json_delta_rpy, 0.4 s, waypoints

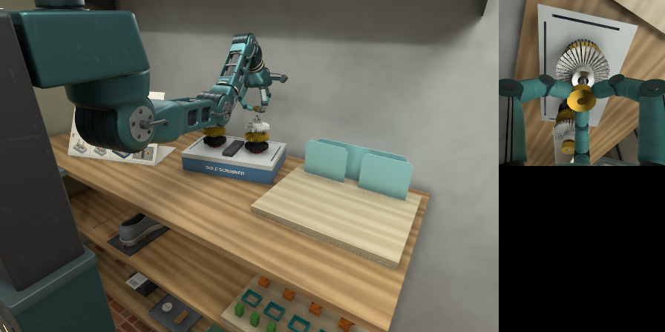R 694 108 1036, 0 0 -100, -100 7 0, 27, tips 0 -22 135, 19 11 135, -19 11 135. Base. Camera -215 -488 1366, 73 51 -45, 57 -82 0

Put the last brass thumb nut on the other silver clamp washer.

{"arm": {"position": {"x": -0.8, "y": -0.5, "z": -5.4}, "rotation": {"roll": 0.0, "pitch": -0.1, "yaw": -0.1}, "grip": 0.08, "thumb": {"thumb_x": 0.0, "thumb_y": 6.2, "thumb_z": -3.2}, "index": {"index_x": -14.0, "index_y": -8.0, "index_z": -9.0}, "middle": {"middle_x": 13.1, "middle_y": -8.0, "middle_z": -8.1}}, "base": {"forward": 0.2, "left": 0.0, "turn_left": 0.0}}
